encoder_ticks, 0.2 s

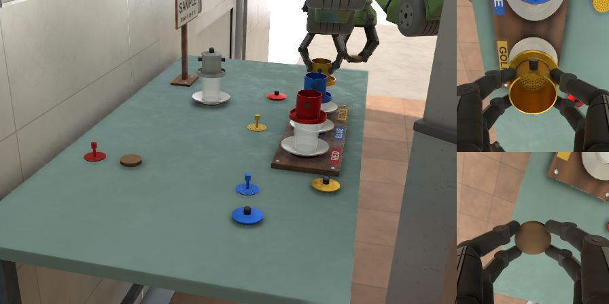R joints 27 -17 52 76 123 144 40, 418 -372 135, 0 -1 -100, 56 83 -1, 29, tips 19 -23 146, 18 23 146, -18 23 146, -18 -23 146. L joints -51 13 37 55 130 134 34, 395 -187 144, 0 0 -100, 83 56 0, 39, tips 19 27 146, 18 -28 146, -18 -28 146, -18 28 146. Torso joints 803. Base. Camera -510 994 557, 66 -62 -42, -68 -74 2
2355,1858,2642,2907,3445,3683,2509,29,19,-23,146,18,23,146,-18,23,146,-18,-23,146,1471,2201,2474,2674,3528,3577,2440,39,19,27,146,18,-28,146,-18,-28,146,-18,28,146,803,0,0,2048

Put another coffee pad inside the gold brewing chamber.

2355,1858,2642,2907,3445,3683,2508,15,18,-16,144,18,15,144,-18,15,144,-18,-16,144,1471,2201,2474,2674,3528,3577,2440,41,19,29,146,18,-29,146,-18,-29,146,-18,30,146,803,0,0,2048
